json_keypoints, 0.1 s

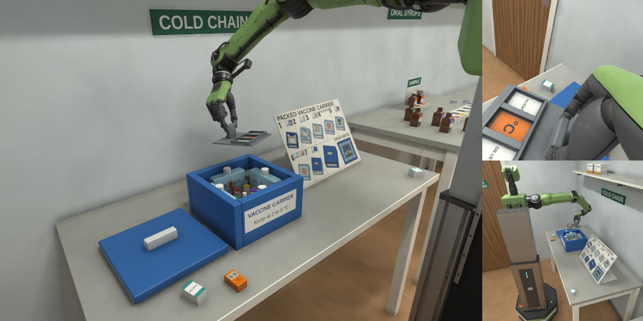R 317 -562 299, -16 29 -94, 84 55 3, 21, tips 14 22 124, 14 70 125, 6 45 63, -10 43 56. Base. Camera 688 227 548, -42 -82 -39, -88 47 -4
{"arm": {"points": [336.3, -597.5, 411.9, 300.4, -573.4, 298.1, 334.4, -551.2, 299.3], "thumb": [13.8, 21.8, 124.3], "index": [14.3, 70.3, 125.3], "middle": [6.2, 44.8, 62.8], "ring": [-9.9, 43.0, 55.9]}, "base": [0.0, 0.0, 0.000]}

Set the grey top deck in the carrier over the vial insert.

{"arm": {"points": [336.0, -597.5, 408.9, 306.9, -568.7, 295.4, 328.3, -555.1, 296.1], "thumb": [17.2, 50.9, 115.2], "index": [19.2, 41.3, 115.4], "middle": [6.2, 44.8, 62.7], "ring": [-9.9, 43.1, 56.0]}}
